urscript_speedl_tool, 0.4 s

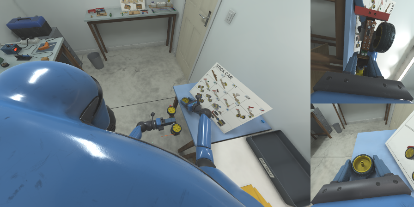R 254 734 461, -33 51 79, 92 0 39, 64. L 127 692 263, 98 0 19, 0 -100 0, 32. Base. Camera 1556, 0 86 51, 100 0 0

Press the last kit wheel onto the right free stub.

speedl(in_tool([0.004, 0.000, -0.002, 0.00, 0.00, 0.00]), a=5) # right
rq_move(34) # right
speedl(in_tool([0.000, 0.000, 0.000, 0.00, 0.00, 0.00]), a=5) # left
rq_move(255) # left
set_base([0.000, 0.000, 0.000])
